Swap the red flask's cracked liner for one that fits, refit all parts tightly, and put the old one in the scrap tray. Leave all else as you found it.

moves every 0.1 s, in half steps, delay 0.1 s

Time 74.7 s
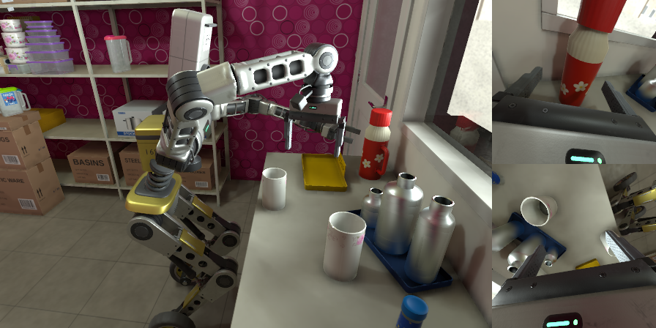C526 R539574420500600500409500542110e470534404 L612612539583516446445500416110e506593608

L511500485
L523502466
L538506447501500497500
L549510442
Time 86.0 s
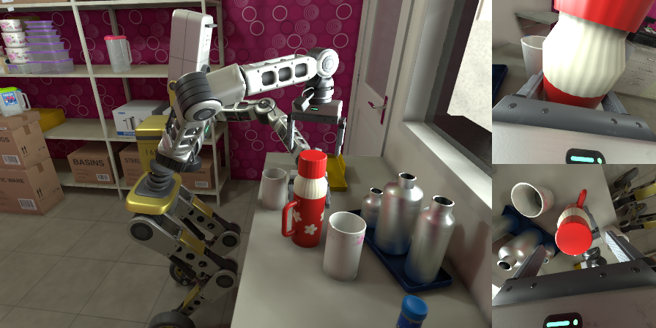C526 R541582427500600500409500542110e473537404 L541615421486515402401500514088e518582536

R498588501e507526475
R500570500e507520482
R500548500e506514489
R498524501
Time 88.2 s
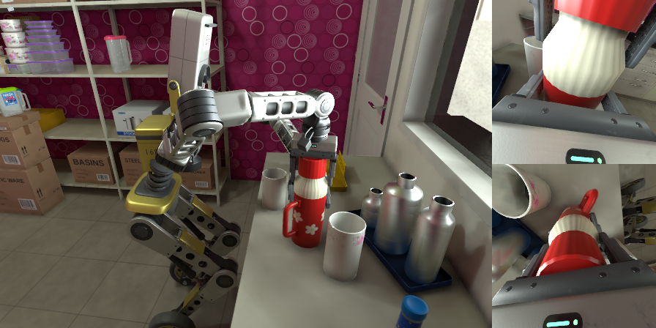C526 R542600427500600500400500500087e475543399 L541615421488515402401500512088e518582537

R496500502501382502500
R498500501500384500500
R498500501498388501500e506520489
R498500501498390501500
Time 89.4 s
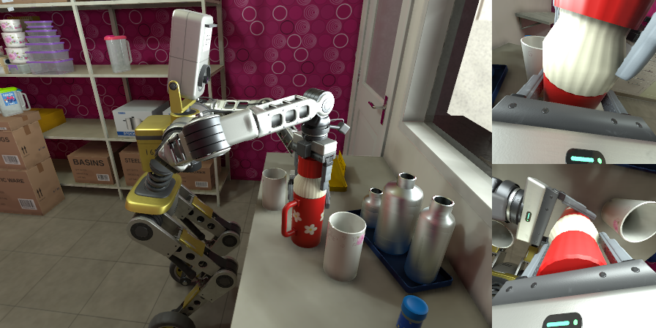C526 R541600427500600500577500436087e479554393 L540615421486515402401500514088e518582536

R497498499500388500500
R500500500498390501500
R500500500500390500500
R500500500500390500500
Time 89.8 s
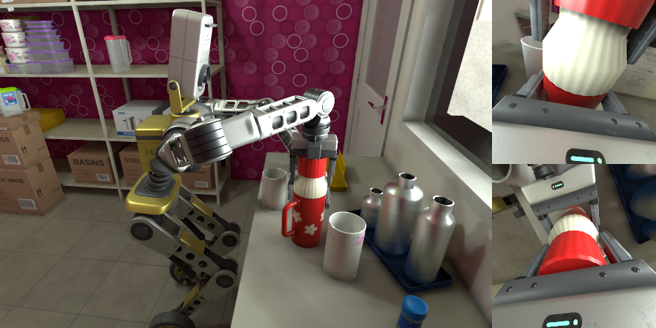C526 R541600427500600500599500512087e479555393 L541615421486516402401500514088e518582536

R499500498500390500500e496492502
R500500500500388500500
R500500500500388500500
R500500500500390500500
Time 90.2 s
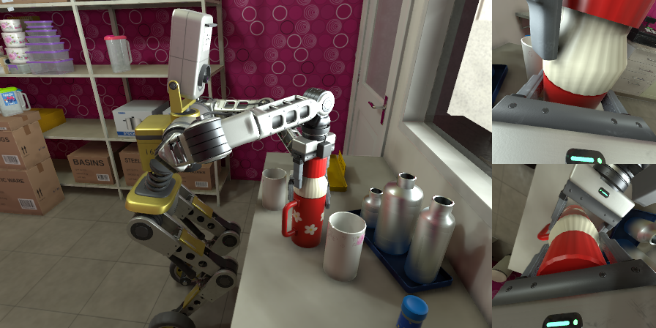C526 R541600427500600500568500574087e479555393 L541615421486515402401500514088e518582536

R500500500500390500500e498500501
R500500500500414500500
R500500500500456500500
hold
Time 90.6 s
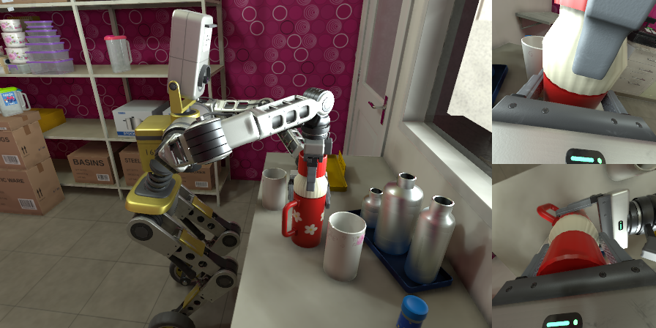C526 R541600427500600500515500599087e479555393 L541615421486515402401500514088e518582536

hold
R500500500500500500516
hold
hold
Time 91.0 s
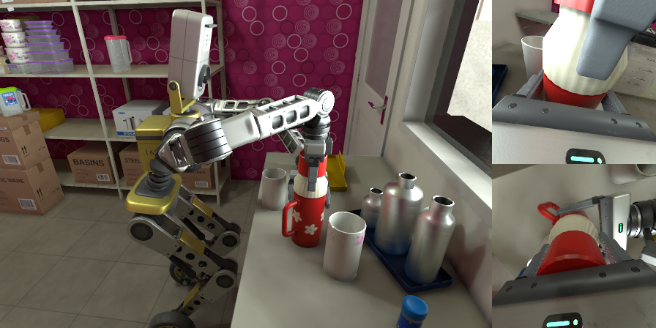C526 R541600427500600500515500599103e479555393 L541615421486515402401500514088e518582536

hold
R498498501500508500500
R498498501500546500500
R500500500500588500500
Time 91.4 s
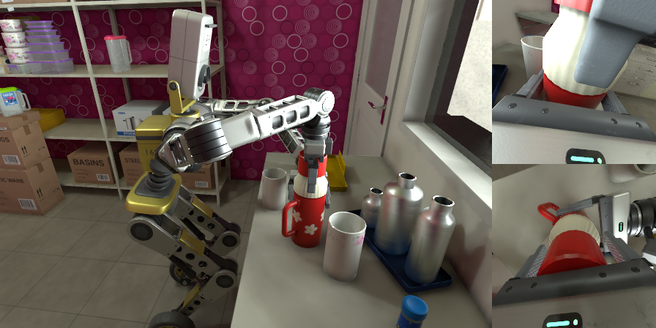C526 R541600427500600500528500596103e479554393 L541615421486515402401500514088e518582536

R500500500500608500500e497488503
R501500502499612498500
R498500501499614498500
R498498501500614500500
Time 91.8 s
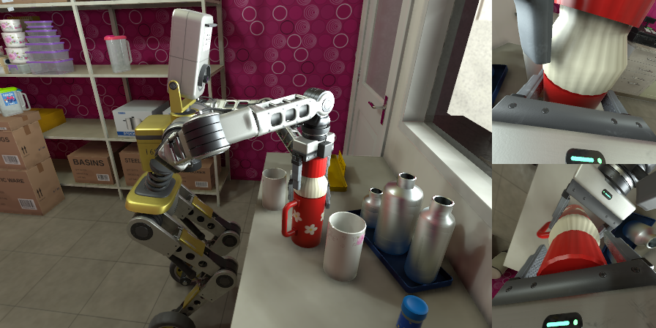C526 R541600427500600500589500545103e477551394 L541615421486515402401500514088e518582536

R500498500500612500500e497488508
R502500499500612500500
R500500500500614500500
R498498501500614500500
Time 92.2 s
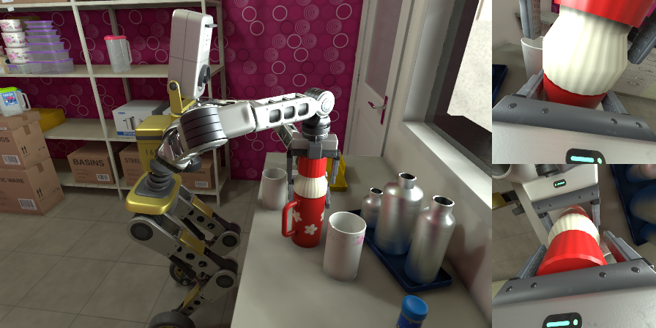C526 R541600427500600500594500465103e477548396 L541615421486515402401500514088e518582536

R499500503500614500500e495484509
R500500500500612500500
R500500500499612498500
R500500500497614499500
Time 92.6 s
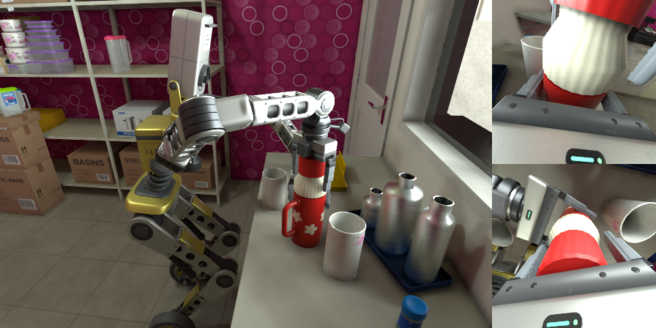C526 R541600427500600500527500404103e475544398 L541615421486515402401500514088e518582536

R499500503500614500500e495480515
R500498500500614500500e499496503
R499498498500612500500e502502499
R500500500500612500500e501502497
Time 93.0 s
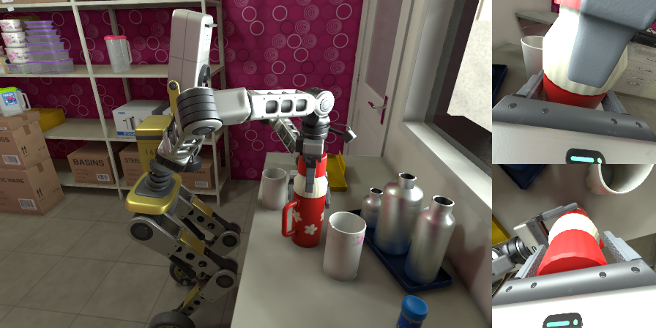C526 R541600427500600500447500415103e475542400 L541615421486515402401500514088e518582536

R500500500500614500500e501498502
R500500500498614501500e501500502
R500500500498612501500e499498503
R500500500499612498500e500498500
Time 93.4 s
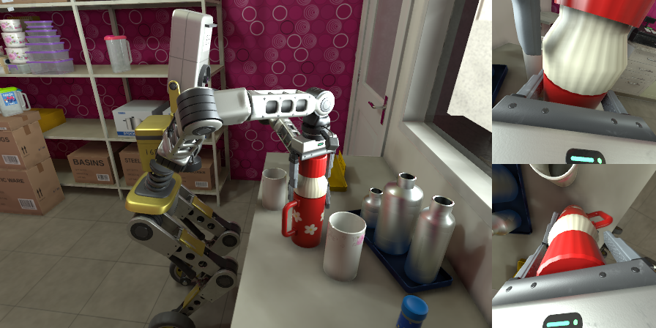C526 R541600427499600500404499471103e475541400 L541615421486515402401500514088e518582536

R500500500499614498500e499502498
R498500501500606500500e500502500
R498500501500568500500
R500498500500526500500
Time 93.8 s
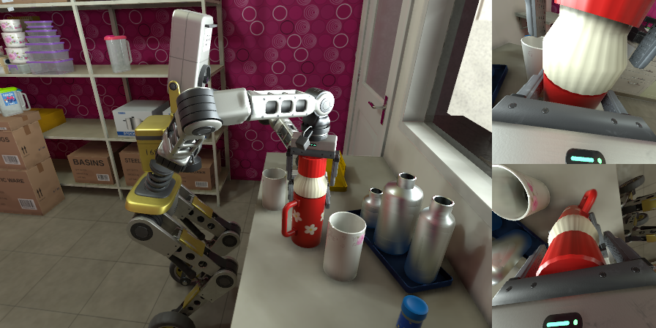C526 R541600427500600500408500540103e474541400 L541615421486515402401500514088e518582536

hold
hold
R498500501500498500460
R498500501500500500460
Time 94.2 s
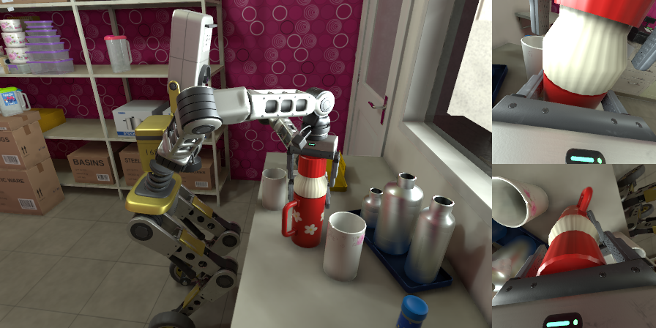C526 R541600427500600500409500542089e474541400 L540615421486515402401500514088e518582536

R500500500500500500460
R501500502500500500490
R501500502500500500490
R500500500500500500490
R500500500500492500500
R498500501500454500500
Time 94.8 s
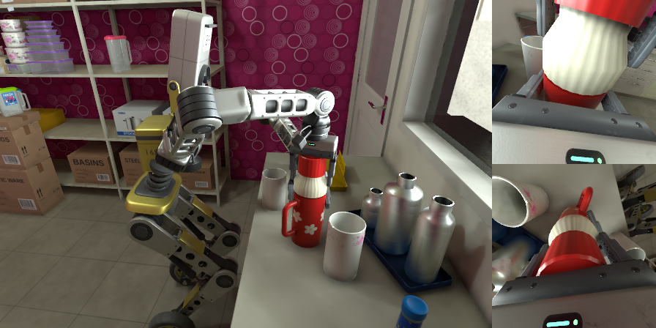C526 R541600427500600500408500540088e475541401 L541615421486515402401500514088e518582536

R498498501500412500500e506520482
R498498501500390500500
R500498500500386500500
R499498503501386502500e508522488
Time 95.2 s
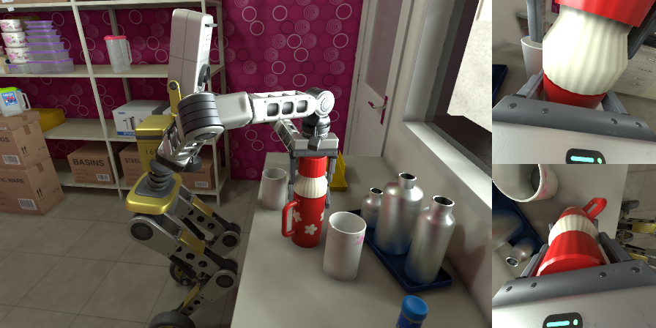C526 R541600427500600500402500480088e476545397 L540615421486515402401500514088e518582536

R498498501501386502500
R498498501501386502500
R498498501501386502500
R498498501501386502500e507520491
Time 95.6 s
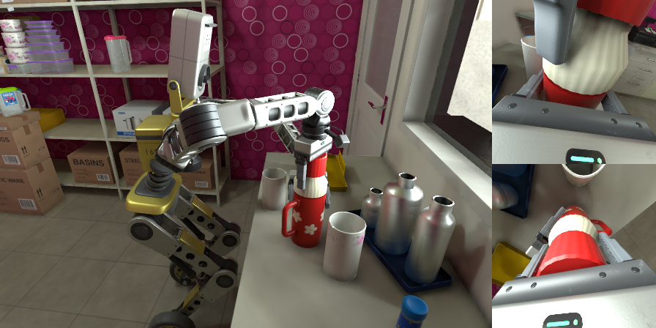C526 R542599427500600500449500414088e477549395 L540615421486515402401500514088e518582536

R498498501501386502500
R498498501501386502500
R498498501500386500500e506516493
R497498499500386500500
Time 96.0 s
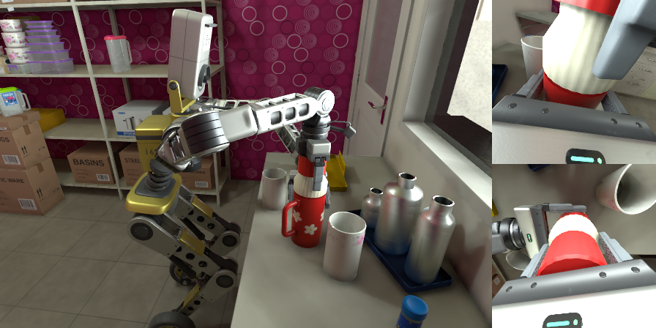C526 R542599427500600500530500404088e478552394 L540615421486515402401500514088e518581536

R497498499498386501500
R498498501498388501500e507514497
R498498501498388501500e504506498
R499498498501386502500
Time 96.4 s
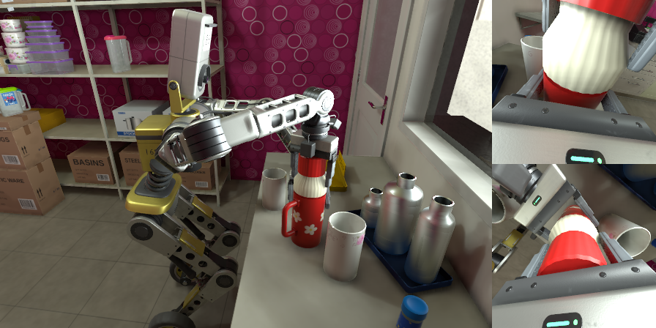C526 R541599427500600500594500467088e479555393 L540615421486515402401500514088e518582536

R500498500500386500500
R500498500500386500500e499498503
R498498501498386501500
R500498500498386501500
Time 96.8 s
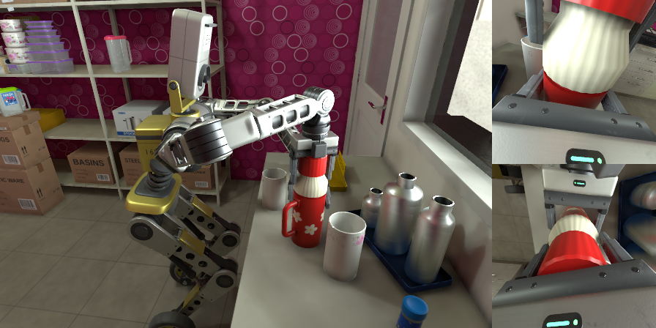C526 R541599428500600500588500547088e479555393 L541615421486515402401500514088e518582536

R499498498500386500500e500498500
R499498498500386500500
R498498501500394500500
R500498500498432501500
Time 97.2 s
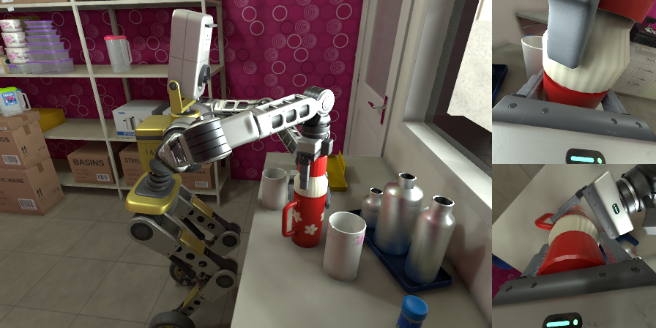C526 R541599427500600500535499594088e479555393 L541615421486516402401500514088e518582536

R500500500498474501500
hold
hold
R500500500500500500515
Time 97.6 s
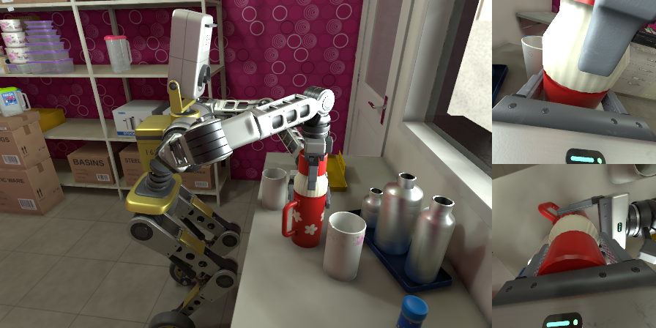C526 R541599427500600500515500599088e479555393 L541615421486515402401500514088e518582536

hold
hold
hold
R498498501498524501500
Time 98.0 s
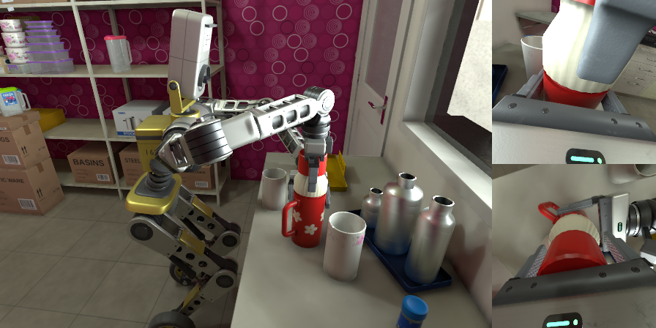C526 R541599427500600500515500599103e479555393 L541615421486515402401500514088e518582536

R498498501498568501500
R500500500500600500500
R500500500499612498500
R500500500499614498500e495488504
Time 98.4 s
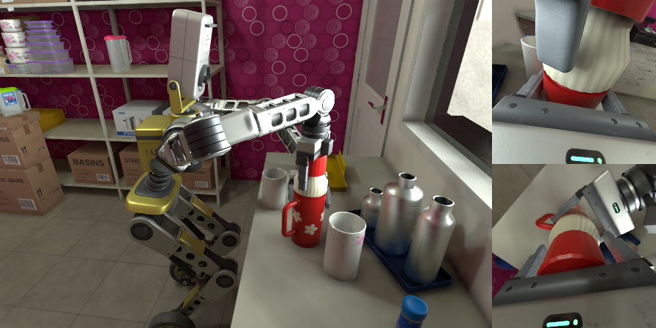C526 R541599427500600499578500563103e478552394 L541615421486515402401500514088e518582536

R500498500500614500500
R500500500500614500500
R499500503500612500500
R498500501500612500500e494486507
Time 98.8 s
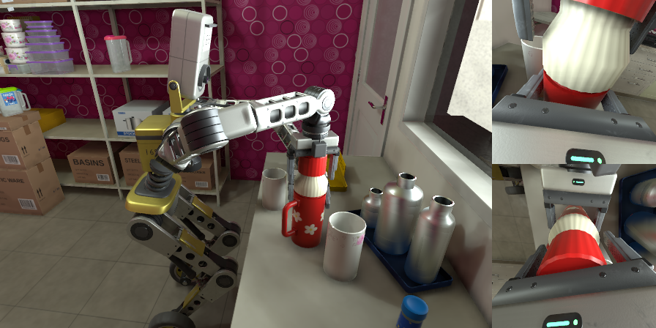C526 R541599427500600500600500495103e477549396 L541615421486515402401500514088e518582536

R500498500499614498500
R500500500499614498500
R500500500500612500500e495484509
R500500500500612500500
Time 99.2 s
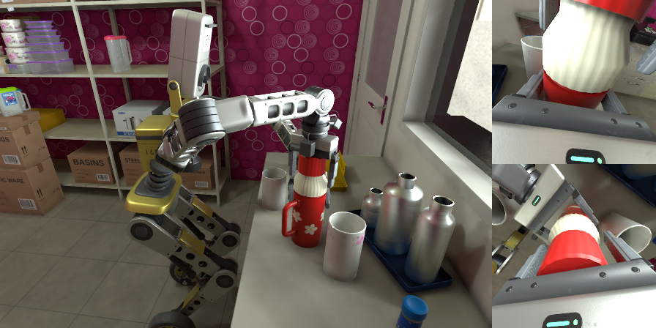C526 R541599427500600500556500417103e476545397 L541615421486515402401500514088e518582536

R500500500500614500500
R498498501500614500500
R500498500500614500500e496486510
R500500500497612499500e499496503
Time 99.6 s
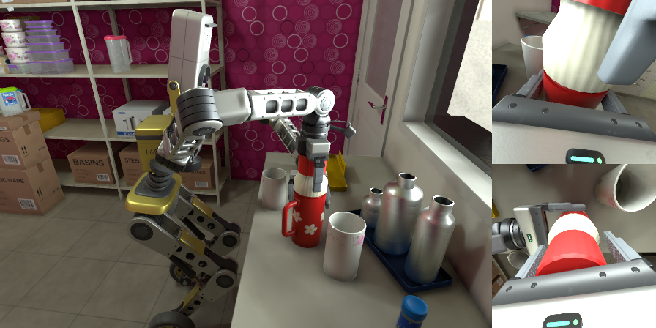C526 R541599427500600500486500401103e474541400 L541615421486515402401500514088e518582536

R500500500498612501500e503506497
R498500501500614500500e500500500
R500500500500614500500e500500500
R500500500499612498500e499496503
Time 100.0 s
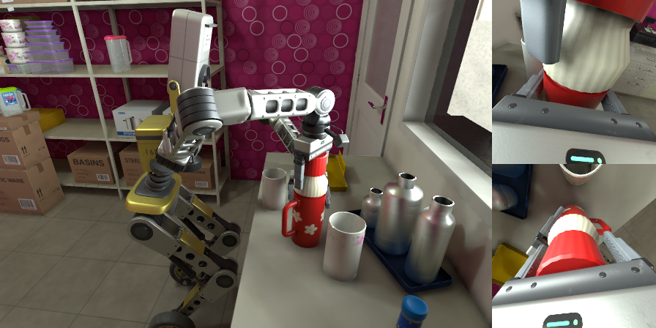C526 R541599427500600500412500452103e475541400 L541615421486515402401500514088e518582536

R500500500500614500500e500500500
R498498501500614500500e501498502
R500500500500614500500e501504497
R500500500500588500500
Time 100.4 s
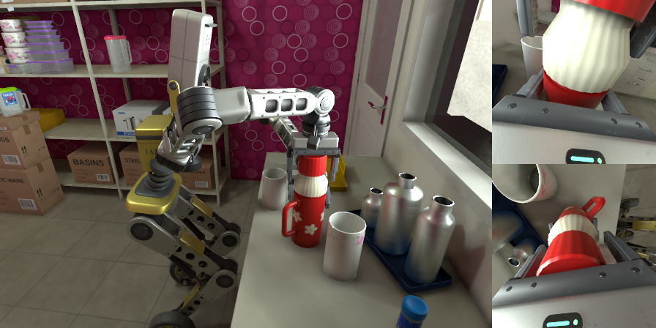C526 R541599427500600500403500523103e475541400 L541615421486515402401500514088e518582536

R500500500500544500500
hold
hold
R498500501500500500460
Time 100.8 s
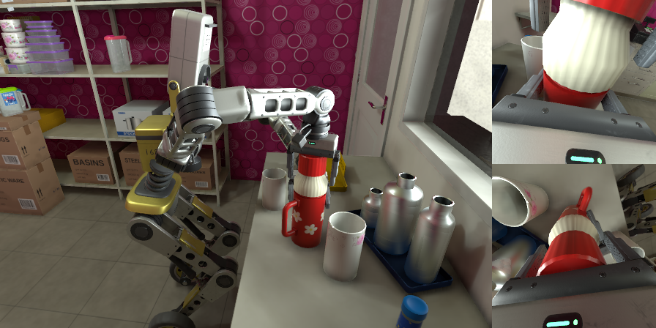C526 R541599427500600500409500542100e474541401 L541615421486515402401500514088e518582536

R498500501500500500460
R500500500500500500460
R500500500500498500490
R500500500500500500490
R498500501500500500490
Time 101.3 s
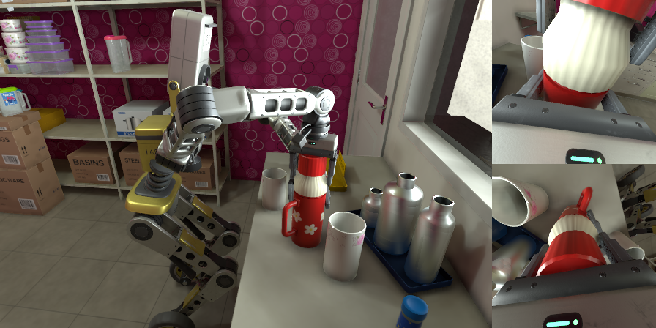C526 R541599427500600500409500542089e474541401 L541615421486515402401500514088e518582536

R498500501500492500500
R500500500500454500500e504514490
R500498500500412500500
R500498500500390500500
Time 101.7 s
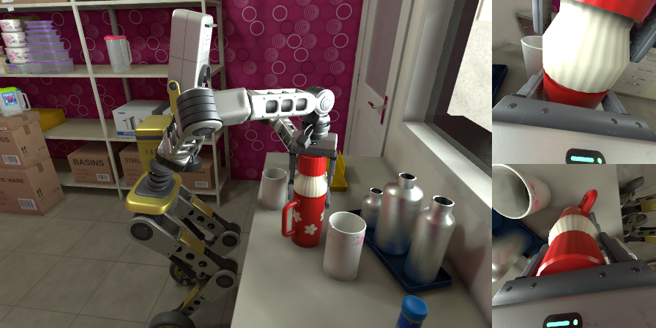C526 R541599427500600500400500500089e475543399 L541615421486516402401500514088e518582536

R498498501500386500500e507522486
R498498501500386500500
R498498501500386500500
R498498501500386500500e509520490
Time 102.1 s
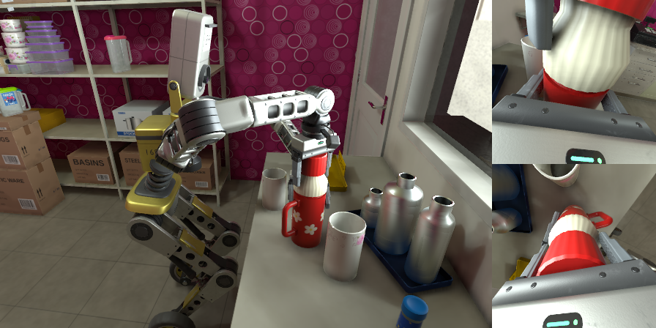C526 R541599427500600500425500434089e476547396 L540615421486515402401500514088e518582536

R498498501501386502500
R498498501501386502500
R498498501500386500500e508516492
R498498501500386500500
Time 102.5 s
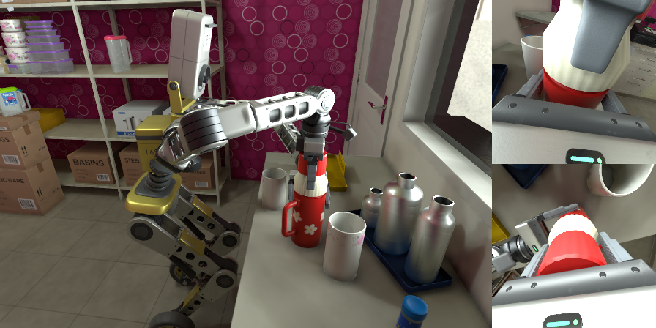C526 R541598427500600500509500400089e477551394 L540615421486515402401500514088e518582536

R498498501500386500500
R498498501498386501500e507516495
R498498501498386501500
R499498498501388502500
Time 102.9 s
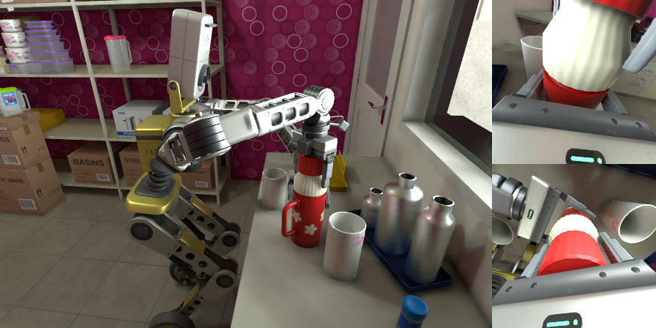C526 R541598427500600500580500440089e479554393 L540615421486515402401500514088e518582536

R497498499500386500500
R498500501498386501500
R498500501498386501500
R500498500498386501500e499494503
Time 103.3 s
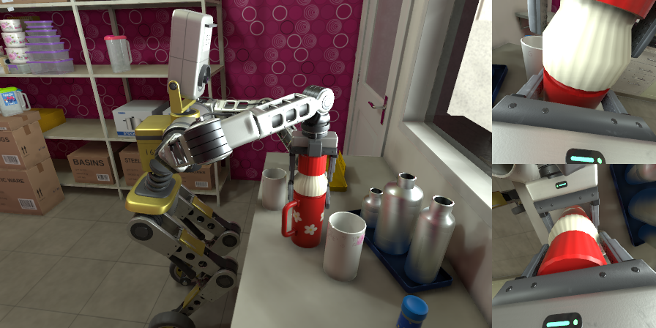C526 R541598428500600500600500508089e479555393 L540615421486515402401500514088e518582536

R499498498500386500500
R500498500500386500500
R500498500500386500500e501498502
R500498500498386501500
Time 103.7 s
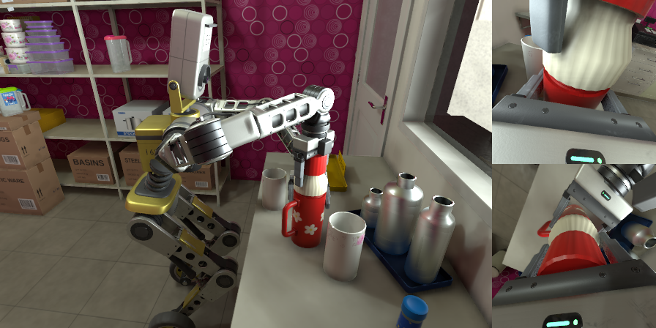C526 R541598427500600500561500579089e479555393 L541615421486515402401500514088e518582536

R500498500498394501500
R500494500500432500500
R498490501500474500500
R498490501
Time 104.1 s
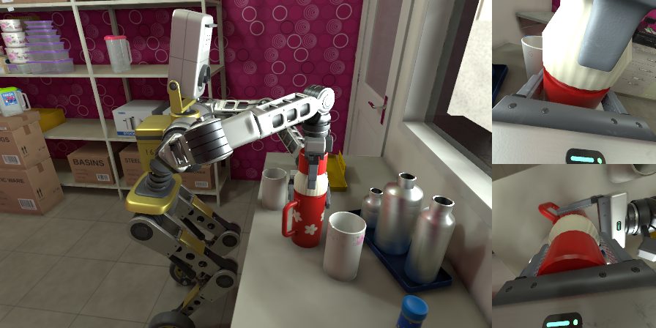C526 R541598427500600500515500599089e479555393 L541615421486515402401500514088e518581536

R498490501
hold
hold
R500496500500500500515
R500502500498506501500
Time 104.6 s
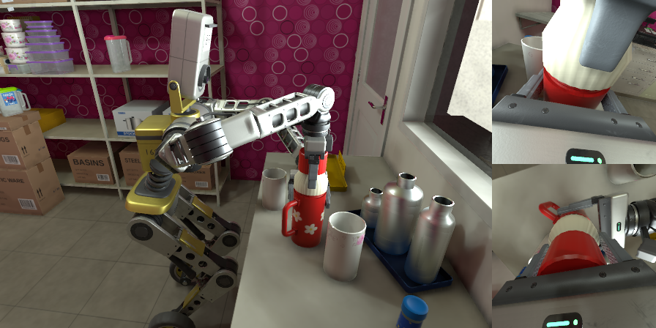C526 R541597427500600500515500599104e479555393 L541615421486515402401500514088e518581536

R498504501498538501500
R498506501500574500500
R500502500500592500500
R500500500500594500500
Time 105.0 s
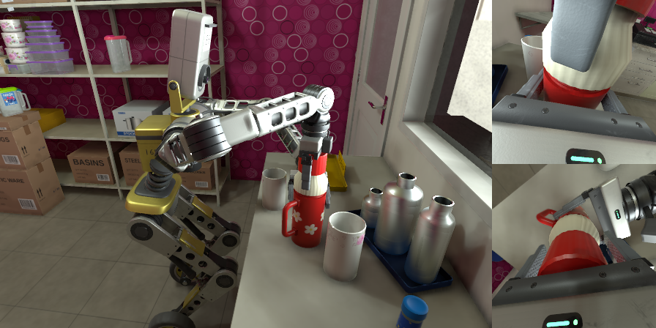C526 R541598427500600500556500583104e478553394 L541615421486515402401500514088e518582536

R500500500500594500500e497490503
R500500500500594500500
R500502500500596500500
R498500501500596500500
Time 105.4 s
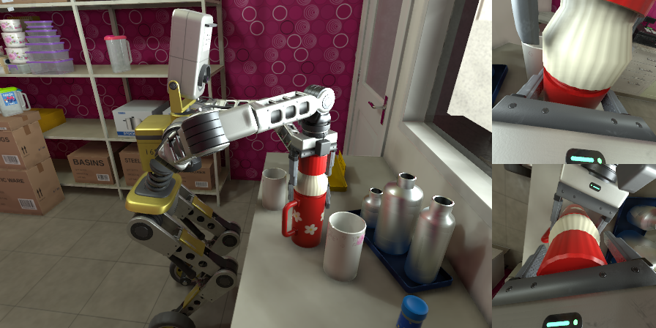C526 R541598427500600500598500519104e478550395 L541615421486515402401500514088e518582536

R498500501500594500500e495490504
R500500500500588500500
R500500500500556500500
R500498500499522498500
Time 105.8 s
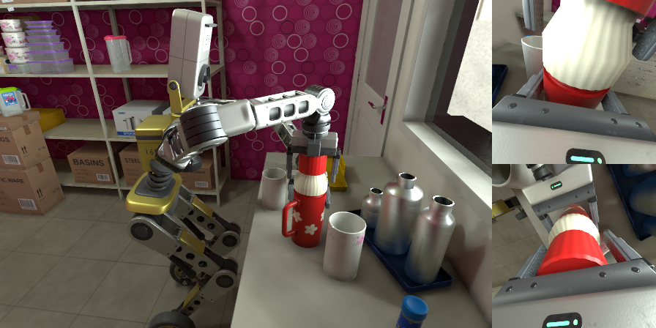C526 R541598427500600500595500470104e477548396 L541615421486515402401500514088e518582536

hold
hold
R500500500500498500460
R500500500500498500460
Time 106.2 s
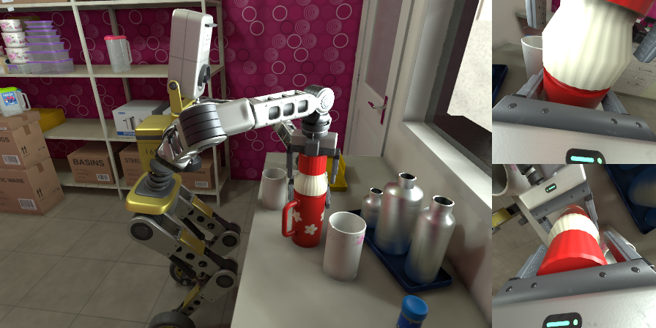C526 R541598427500600500595500468090e476548396 L541615421486515402401500514088e518582536

R500500500500500500460
R498500501500500500490
R498500501500500500490
R498500501501500502490
R500500500500494500500
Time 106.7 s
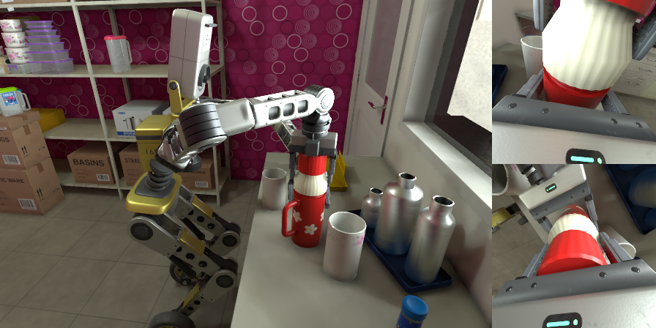C526 R541598427500600500595500468088e476548396 L540615421486515402401500514088e518582536

R500500500500462500500
R498498501501426502500
R498498501501408502500e508518492
R498498501501404502500
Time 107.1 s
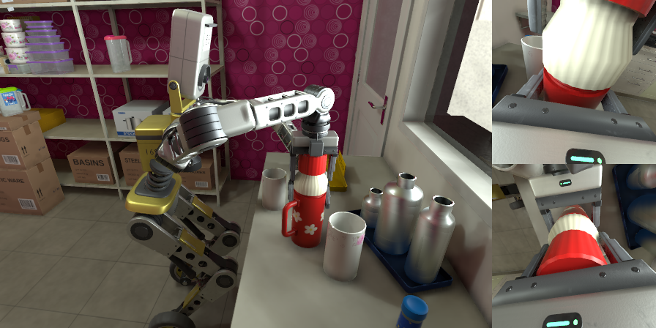C526 R541598427500600500599500512088e477550395 L540615421486515402401500514088e518582536

R500498500500404500500
R500498500500406500500
R498498501500406500500
R498498501500406500500e507514495
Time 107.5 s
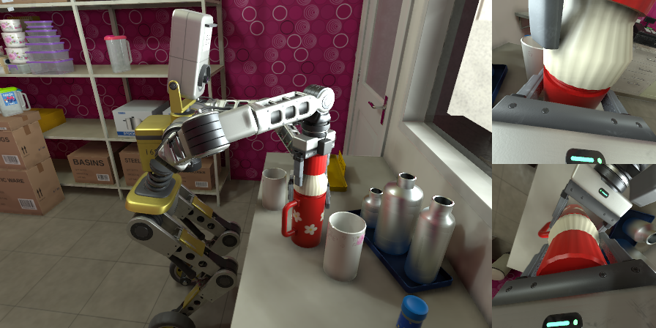C526 R541598427500600500562500579088e478552394 L540615421486516402401500514088e518581536

R498498501498404501500
R500498500499410503500
R498494501501444502500
R498490501500480500500
